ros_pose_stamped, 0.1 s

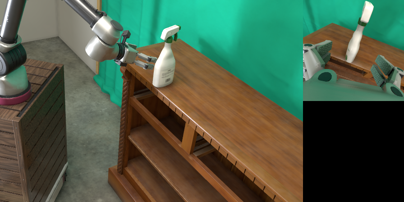R 838 -29 1134, 55 72 -42, 80 -60 0, 112. Camera 1037 -1350 1860, -9 81 -57, 98 18 10
pose: {position: {x: 0.8377, y: -0.0293, z: 1.1345}, orientation: {x: -0.755, y: -0.376, z: -0.481, w: 0.239}}
gripper: {position: 0.1119}

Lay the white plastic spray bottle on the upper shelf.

pose: {position: {x: 0.8443, y: -0.0210, z: 1.1310}, orientation: {x: -0.755, y: -0.376, z: -0.481, w: 0.239}}
